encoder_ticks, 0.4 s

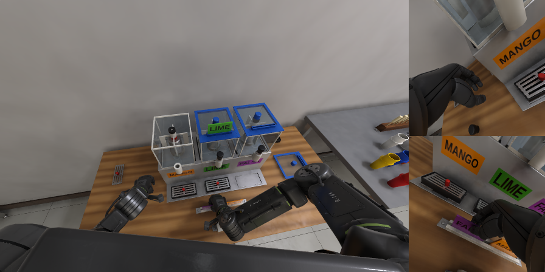R joints 52 23 -131 111 -12 -71 129, 275 -17 50, -3 21 -98, 99 17 0, 0, tips 13 34 104, 20 45 105, 6 47 105, -8 34 52, -18 33 47. L joints -33 35 -14 134 -13 -67 58, 311 257 141, 4 3 -100, -95 -32 -5, 16, tips 13 -24 105, 20 -54 105, 5 -53 105, -8 -34 56, -18 -33 50. Torso joints 833. Base. Head 5 52. Camera 127 7 770, 62 5 -79, 8 -100 0
2645,2306,558,3309,1916,1239,3517,0,13,34,104,20,45,105,6,47,105,-8,34,52,-18,33,47,1673,2448,1892,3570,1897,1285,2704,16,13,-24,105,20,-54,105,5,-53,105,-8,-34,56,-18,-33,50,833,0,0,2048,2099,2637

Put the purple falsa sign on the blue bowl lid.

2642,2360,622,3392,1935,1211,3435,0,15,52,96,18,37,102,5,39,101,-8,34,50,-18,34,44,1673,2449,1892,3571,1897,1284,2704,16,13,-24,105,20,-53,105,5,-53,105,-8,-33,56,-17,-33,50,833,0,0,2048,2099,2637
